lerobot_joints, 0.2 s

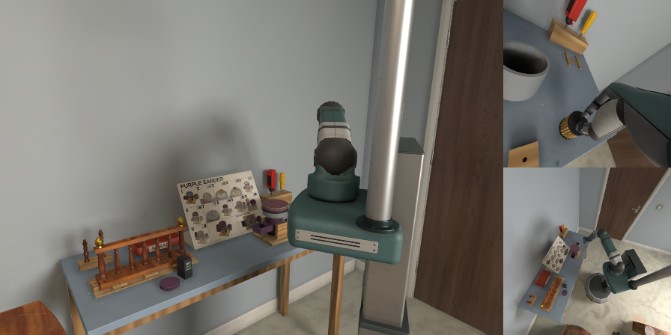R joints 79 68 87 -12 0, 196 -614 83, 0 0 -100, 20 -98 0, 2, tips 15 34 124, 16 58 125, 6 44 64. Torso joints 819. Base. Camera -46 893 684, 35 -91 -23, -93 -37 0
{"j1.pos": 78.9, "j2.pos": 67.8, "j3.pos": 86.7, "j4.pos": -11.5, "j5.pos": -0.3, "grip.pos": 2, "thumb_x.pos": 15.2, "thumb_y.pos": 34.5, "thumb_z.pos": 124.0, "index_x.pos": 16.1, "index_y.pos": 58.1, "index_z.pos": 125.1, "middle_x.pos": 6.5, "middle_y.pos": 44.1, "middle_z.pos": 64.2, "t1.pos": 818.6, "forward.pos": 0.0, "left.pos": 0.0, "turn_left.pos": 0.0}

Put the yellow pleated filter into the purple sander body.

{"j1.pos": 78.2, "j2.pos": 61.1, "j3.pos": 90.9, "j4.pos": -9.0, "j5.pos": -0.1, "grip.pos": 0, "thumb_x.pos": 16.2, "thumb_y.pos": 46.4, "thumb_z.pos": 120.5, "index_x.pos": 17.9, "index_y.pos": 46.7, "index_z.pos": 121.3, "middle_x.pos": 6.5, "middle_y.pos": 45.2, "middle_z.pos": 62.4, "t1.pos": 818.7, "forward.pos": 0.0, "left.pos": 0.0, "turn_left.pos": 0.0}
